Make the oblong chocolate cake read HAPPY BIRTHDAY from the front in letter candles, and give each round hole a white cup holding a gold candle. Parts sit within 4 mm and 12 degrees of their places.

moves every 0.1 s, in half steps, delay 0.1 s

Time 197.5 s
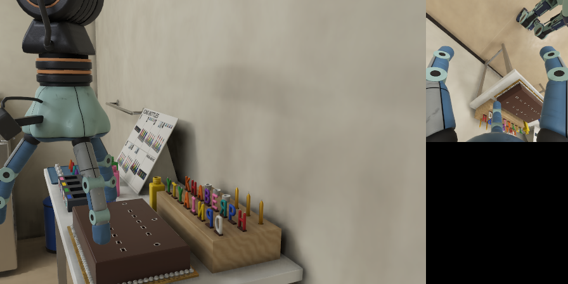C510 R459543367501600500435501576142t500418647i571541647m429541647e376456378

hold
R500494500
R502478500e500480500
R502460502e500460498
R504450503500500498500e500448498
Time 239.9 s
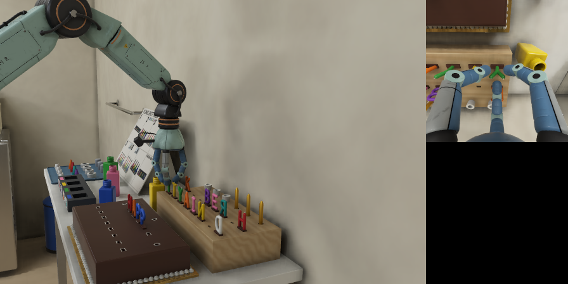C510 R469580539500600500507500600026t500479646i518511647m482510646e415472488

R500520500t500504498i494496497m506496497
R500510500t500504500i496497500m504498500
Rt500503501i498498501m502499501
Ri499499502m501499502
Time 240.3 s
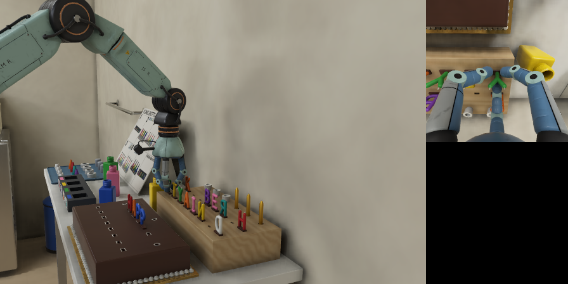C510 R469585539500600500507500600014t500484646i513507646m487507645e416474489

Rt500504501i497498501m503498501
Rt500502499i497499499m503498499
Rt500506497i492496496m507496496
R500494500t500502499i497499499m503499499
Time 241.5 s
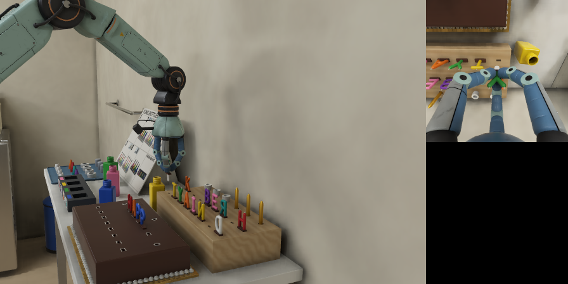C510 R469568537500600500507500600005t500489646i509505646m491505646e412467485

R496446421
R496462407
R495474400
R495486398498500502500
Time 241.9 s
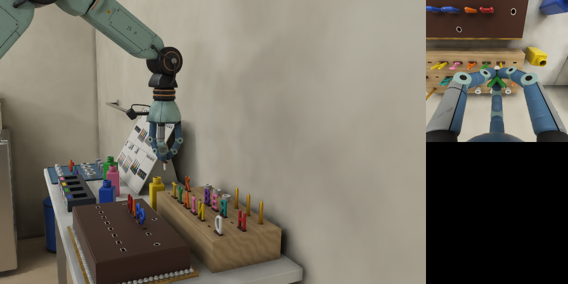C510 R468557520500600501507499600005t500489646i509505646m491505646e407457474

R495496398
R496506397
R495512398
R495522402
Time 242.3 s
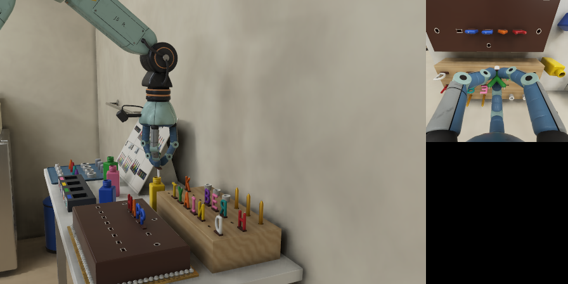C510 R467557497500600500507500600005t500489646i509505646m491505646e402450463

R495532402498500502500
R496544411
R496554421
R498558443
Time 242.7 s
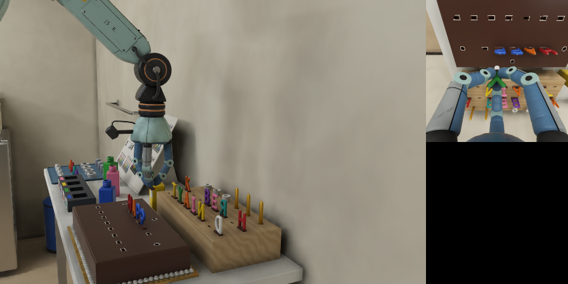C510 R466565476499600500507500600005t500489646i509505646m491505646e402448455

R499556464
R498546482
R499532494
R500518498
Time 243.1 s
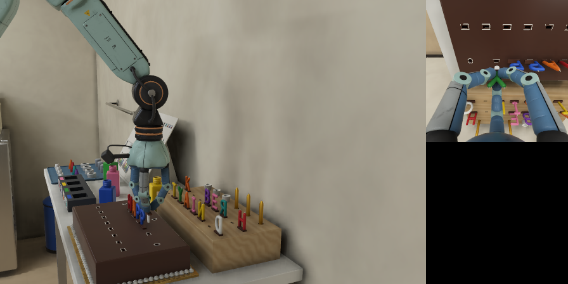C510 R465576469498600499507501600005t500489646i509505646m491505646e407451454

hold
hold
hold
R498512500
R496524499498498500500
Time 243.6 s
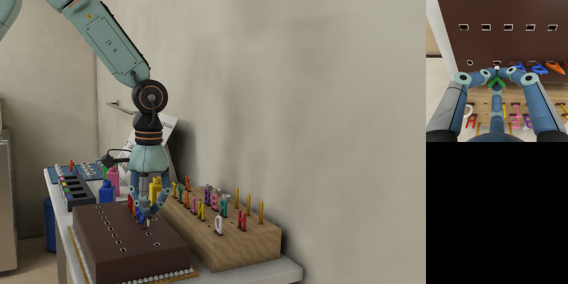C510 R465578469499600499507501600005t500489646i509505646m491505646e409452454

R498522500
R502512502
R502510502
R500510500
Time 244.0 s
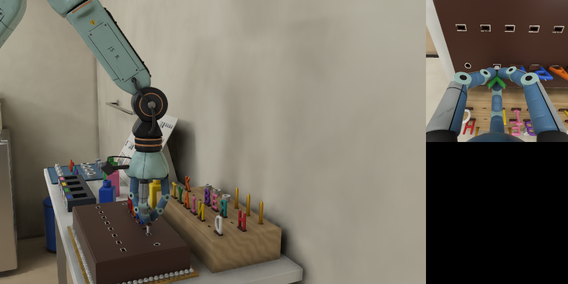C510 R465582469499600498506502600005t500489646i509505646m491505646e411454455

hold
R500502500i495496497m506498497
hold
hold
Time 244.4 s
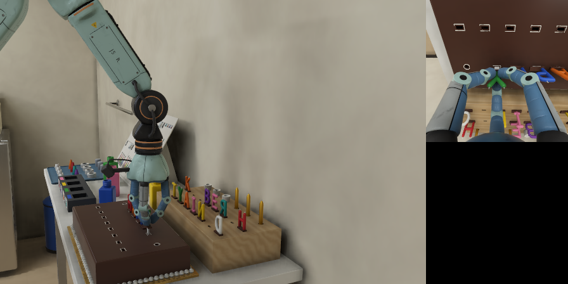C510 R465583469499600498506502600005t500489646i509505646m491505646e412454456

R500510500
R500520500
R500522500
R498516500t500503499i495498498m504497498
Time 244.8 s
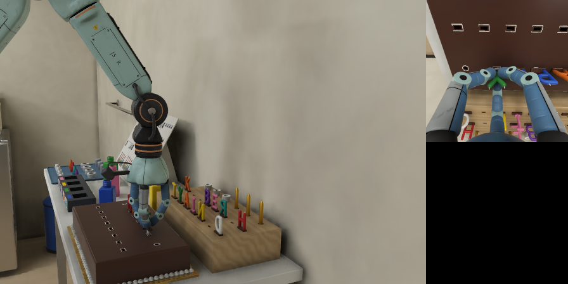C510 R465585469499600498506502600005t500489646i509505646m492506646e413455456

R498508500t500501499i498499499m501499499
R500502500t500499500i501500500m499501500
Rt500497500i503501500m497502500
Rt500495500i505502500m496503500
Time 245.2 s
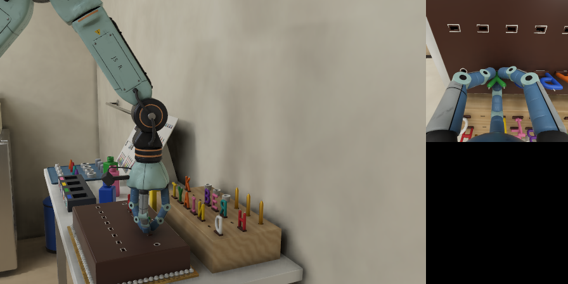C510 R465587469499600498506502600006t500488646i510505646m491506646e415456456

Rt500491500i509505500m492505500
Ri507504501m493504501
hold
R500498500
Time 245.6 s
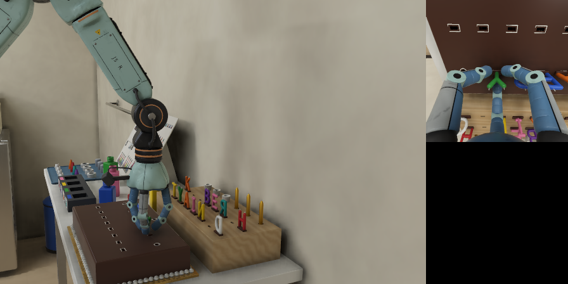C510 R465587469499600498506502600022t500480646i517509646m485510646e415456456

R500486500i500501500
R500472500i500501500
R500454500
R503440504t500500501
